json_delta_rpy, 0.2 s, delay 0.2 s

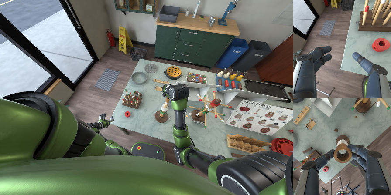R 469 -74 403, 18 -18 -97, -70 -71 0, 30, tips 0 -24 145, 12 21 146, -12 24 146. L 326 428 130, 71 23 -66, 7 -96 -26, 52, tips 0 35 145, 12 -34 147, -12 -34 146. Base. Camera 98 15 1009, 49 10 -86, 20 -98 0

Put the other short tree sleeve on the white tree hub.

{"right": {"position": {"x": 0.0, "y": -0.4, "z": -3.6}, "grip": 0.12}}
